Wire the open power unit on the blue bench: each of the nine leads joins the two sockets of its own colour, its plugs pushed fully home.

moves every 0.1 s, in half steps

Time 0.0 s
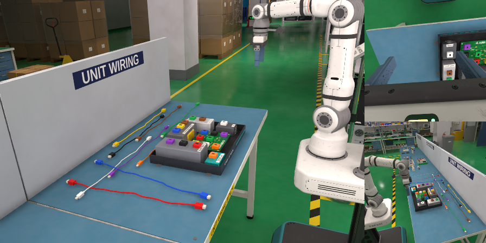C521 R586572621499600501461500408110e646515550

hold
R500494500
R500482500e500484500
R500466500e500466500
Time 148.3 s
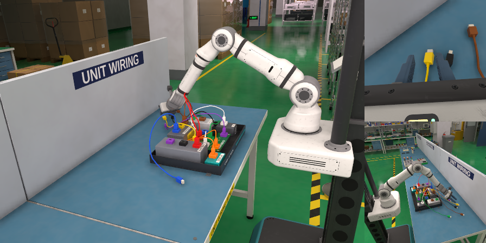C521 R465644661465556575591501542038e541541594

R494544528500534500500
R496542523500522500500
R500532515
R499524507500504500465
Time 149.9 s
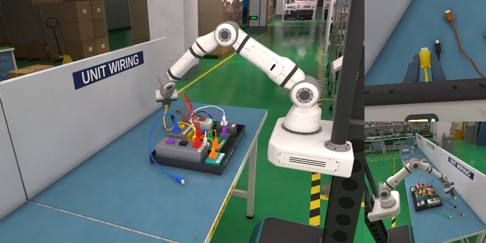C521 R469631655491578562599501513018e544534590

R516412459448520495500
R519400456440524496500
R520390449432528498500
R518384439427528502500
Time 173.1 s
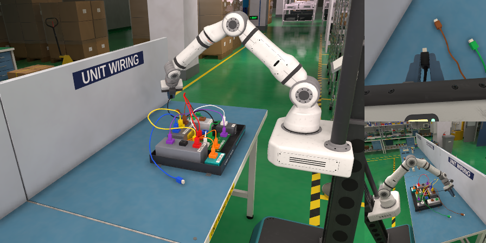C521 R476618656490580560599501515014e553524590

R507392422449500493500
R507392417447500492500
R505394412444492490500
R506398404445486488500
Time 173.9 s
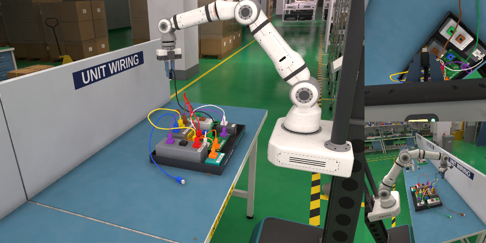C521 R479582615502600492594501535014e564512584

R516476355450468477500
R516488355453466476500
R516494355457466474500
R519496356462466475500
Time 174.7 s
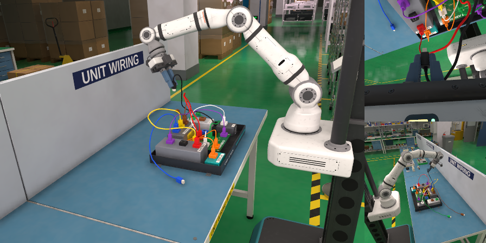C521 R485581562540583460569501572014e553518571

R511570400499468498500
R510596425500468500500
R508618451500470500500
R511626469500472500500
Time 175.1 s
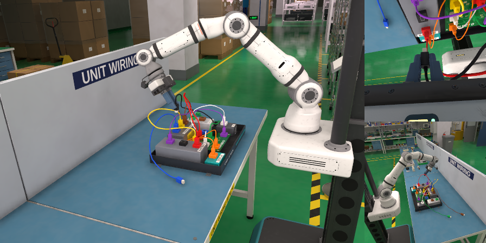C521 R488602545549582471549501587014e547523562

R518626480500476500500
R522618485500480500500
R527596487501488502500
R524570490501494502500
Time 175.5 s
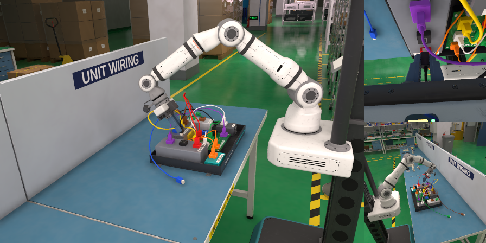C521 R492624542552582477538501592014e542529558

R517536493
R506512498
hold
hold
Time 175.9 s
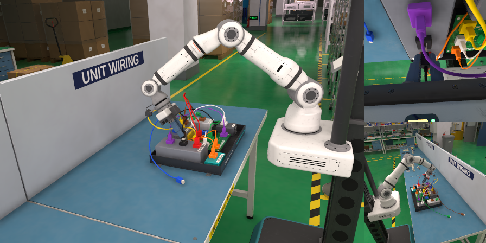C521 R493627541552582478538501593014e541530557

hold
R498506501
R496512502
R498514501
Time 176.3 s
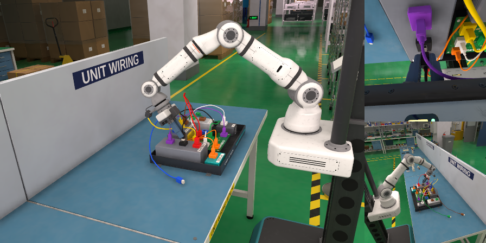C521 R493629541552582478538501592014e541531557

R499512498
R504506498
R504504498
R506504498
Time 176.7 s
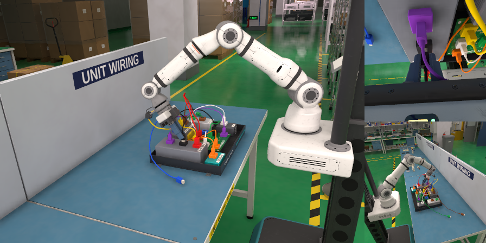C521 R493630541552582478538501592014e540531557

R506502498
R504502500
R503502501
R502504499
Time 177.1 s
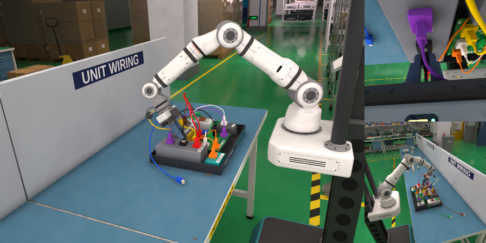C521 R493630541552582478538501592014e540531557

R499506498
R499510498
R502514499
hold
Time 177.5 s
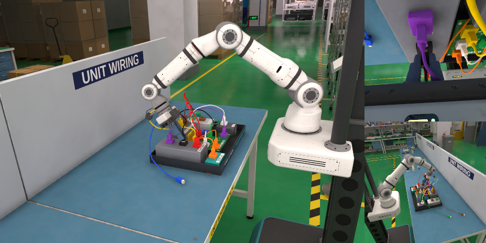C521 R493631541553582478538501593014e540532557

hold
hold
R502518499
R502526499
hold
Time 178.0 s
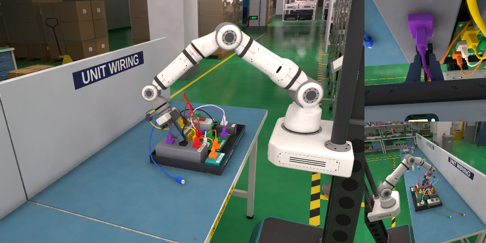C521 R493632541553582478538501592014e539533557

hold
R502510499
R500504500
hold
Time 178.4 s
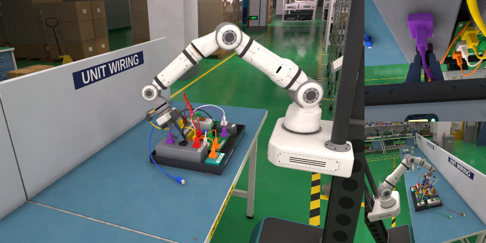C521 R493632541552582478538501592014e539532557

hold
R500500500
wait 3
R500500500500500500516
hold
hold
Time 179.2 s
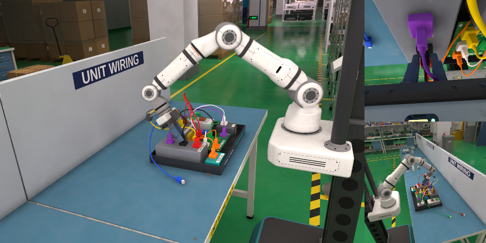C521 R493632541552582478538501592025e539532557

hold
R498498501
R486476503501502502500
R471448510501508502500
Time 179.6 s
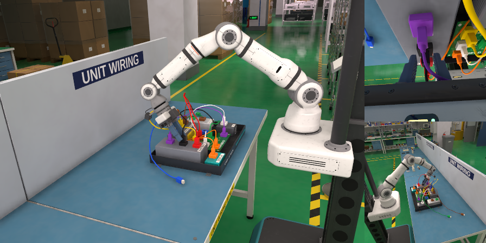C521 R491629541552583477539501592030e540532557

R459420506505528511500
R456406498513554521508
R461398490520570527500
R470398484524576527500
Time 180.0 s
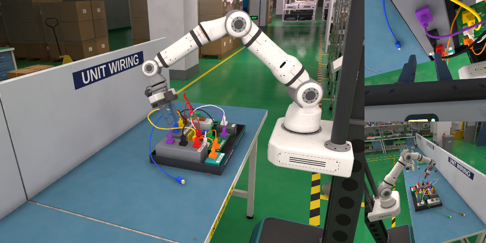C521 R483610541530591470570501571037e548522560

R477404481527576524500
R483410479529576518500
R486416477531574513500
R488422475532574511500
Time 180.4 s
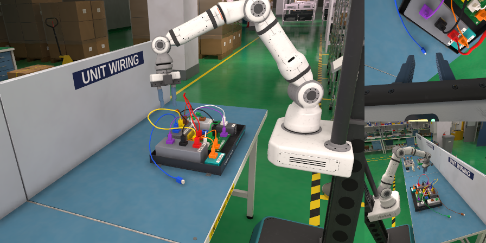C521 R480592537505598481596500527038e564508556

R489430468533572506500
R490440461533570502500
R490456448533572497500
R488474438534574493500
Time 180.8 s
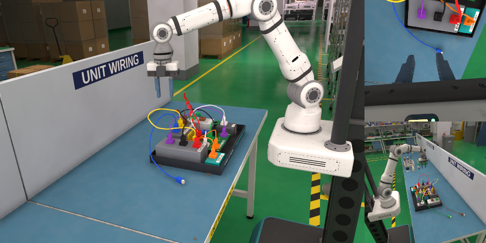C521 R478581528500600503597500477038e568507549

R491500437532574489500
R495526440531576485500
R499552451528576480500
R504568462527576476500
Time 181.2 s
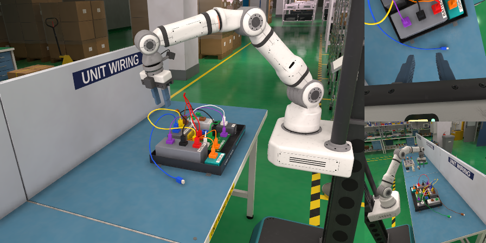C521 R477585517515597518577500437038e555518537

R507578475523576471500
R510580481518576471500
R510582487515576468500
R511582489511576468500
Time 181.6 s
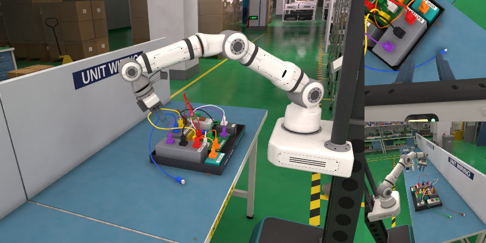C521 R479603513548587513528499404038e540538533

R510586487505576465500
R509586485501576465500
R510590481498576464500
R509594479495576466500
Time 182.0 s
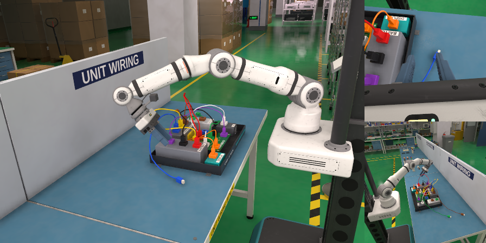C521 R481621509567572483476499403038e530554539

R511598474489574468500
R514600471484570472500
R517588473488550481500
R520570479494524492500
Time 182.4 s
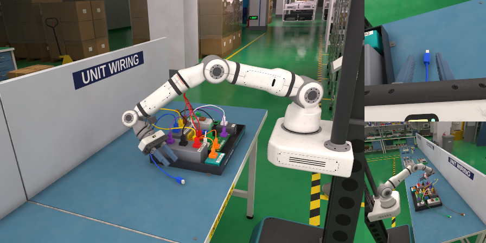C521 R483640504565557450439500421038e526561546

R515542485
hold
hold
hold
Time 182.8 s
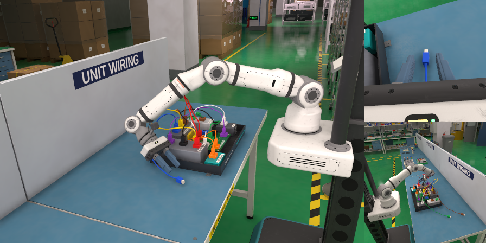C521 R485644503565557449439499421038e525563545

R500500500500502500500
hold
hold
R498500501
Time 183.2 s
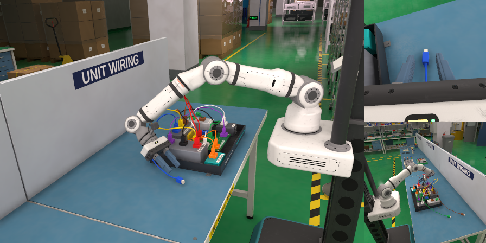C521 R485644503564557449438499422038e526563546

R494500502 B497500500
R489500505 B494500500
R483498507 B490500500
R478498509 B488500500
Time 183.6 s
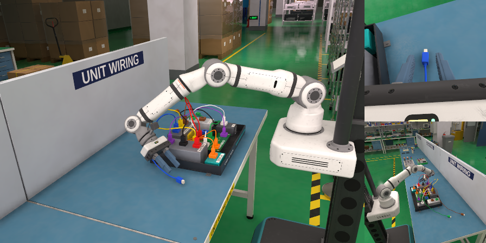C521 R484644503564557449438499422038e527565545

R475500512 B486500500
R474500511 B486500499
R476500510 B487500499
R480500508 B489500499
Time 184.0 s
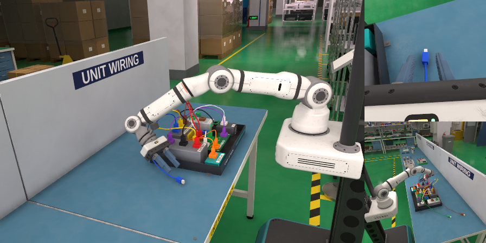C521 R484644503564557449438499422038e530571544

R486500508 B491500499
R493500505
hold
hold
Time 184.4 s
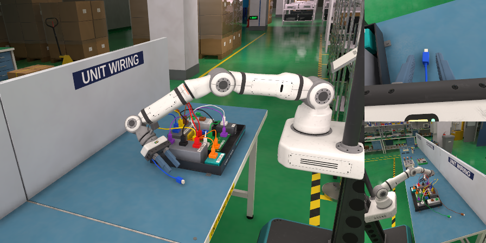C521 R484644503564557449438499422038e532574544

hold
hold
hold
hold
R511514491500500500492 B500500500
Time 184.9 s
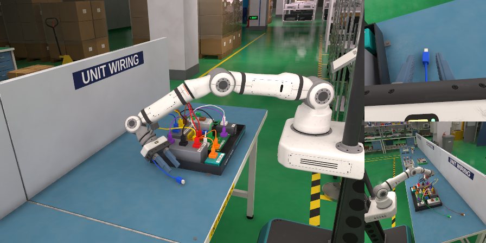C521 R484644503564557449438499422038e532574544

R523530482
R526540479
R520542485501498502500
R512538493
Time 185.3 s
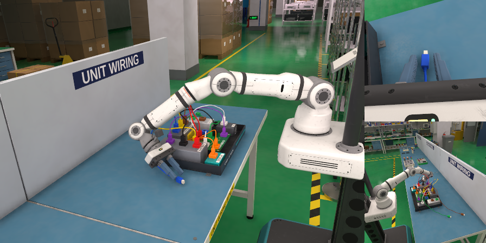C521 R489651500564557449438499421030e532574542

R507528495500500500500
R503514497
hold
hold
R500502500500500500470
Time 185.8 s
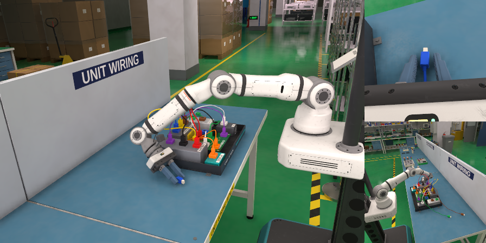C521 R489654499564557449438499421030e532575542

hold
hold
hold
hold
